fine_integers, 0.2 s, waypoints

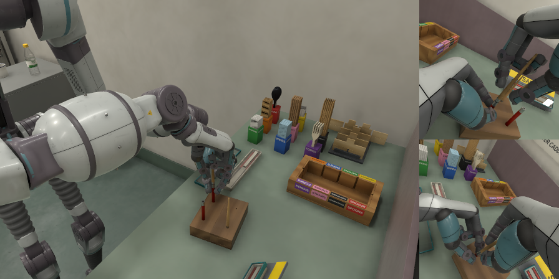R 557 300 152, 1 -2 -100, 61 79 -1, 4, tips 21 40 153, 24 76 155, 9 54 86. L 552 310 86, 44 -75 -50, -86 -50 0, 0, tips 22 -47 153, 25 -70 154, 9 -56 79. Camera 976 -158 706, -56 59 -58, 73 68 0
55723,30049,15217,10111,29614,-220,403,2120,4038,15317,2422,7555,15486,895,5407,8570,55223,30967,8617,20483,-11736,11780,0,2152,-4678,15289,2501,-7042,15434,870,-5605,7871

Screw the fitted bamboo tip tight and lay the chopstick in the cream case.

55779,30161,15217,1864,31368,-3,554,2122,4013,15321,2415,7555,15483,895,5607,9070,55183,31044,8695,20408,-11687,11901,0,2452,-5778,14989,2625,-5996,15063,869,-5513,7855
